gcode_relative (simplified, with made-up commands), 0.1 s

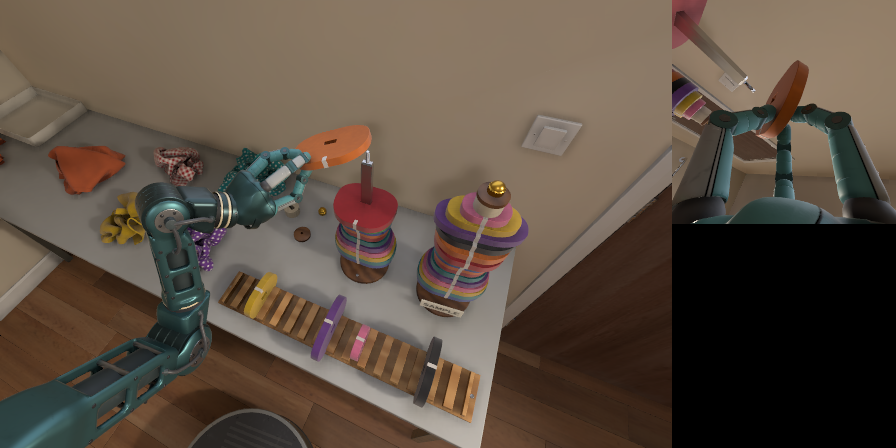R 633 -143 1276, 88 -46 5, 13 34 93, 16, tips 0 -19 151, 13 7 150, -13 7 151. Base. Camera 246 -358 1692, 53 22 -82, 30 -95 -6

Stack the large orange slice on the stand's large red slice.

G91 G1 X6.6 Y-7.7 Z0.2 A3.0 B-1.2 C-2.7 S0.7
